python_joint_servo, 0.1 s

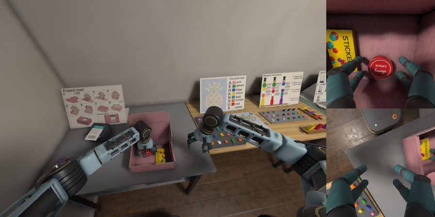R joints 44 61 -55 116 72 -89 -20, 416 -238 913, 0 9 -100, 38 92 9, 58, tips 19 -37 131, 19 37 131, -19 37 131, -19 -37 131. L joints 51 13 -71 73 51 -86 -38, 483 36 800, 0 0 -100, 4 100 0, 75, tips 19 46 131, 19 -45 131, -19 -46 131, -19 46 131. Torso joints 736. Base. Camera 138 -14 1445, 75 -11 -66, -15 -99 0
right.servo_j([0.776, 1.068, -0.958, 2.027, 1.262, -1.553, -0.349])
right.gripper.move(0.058)
right.move_thumb(0.019, -0.037, 0.131)
right.move_index(0.019, 0.037, 0.131)
right.move_middle(-0.019, 0.037, 0.131)
right.move_ring(-0.019, -0.037, 0.131)
left.servo_j([0.884, 0.224, -1.232, 1.270, 0.889, -1.502, -0.659])
left.gripper.move(0.075)
left.move_thumb(0.019, 0.046, 0.131)
left.move_index(0.019, -0.045, 0.131)
left.move_middle(-0.019, -0.046, 0.131)
left.move_ring(-0.019, 0.046, 0.131)
torso.move(0.736)
base.move(0.000, 0.000, 0.000)

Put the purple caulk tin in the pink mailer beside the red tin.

right.servo_j([0.776, 1.069, -0.958, 2.028, 1.262, -1.553, -0.349])
right.move_thumb(0.019, -0.036, 0.131)
left.servo_j([0.917, 0.253, -1.201, 1.400, 0.918, -1.608, -0.599])
left.gripper.move(0.076)
left.move_index(0.019, -0.046, 0.131)
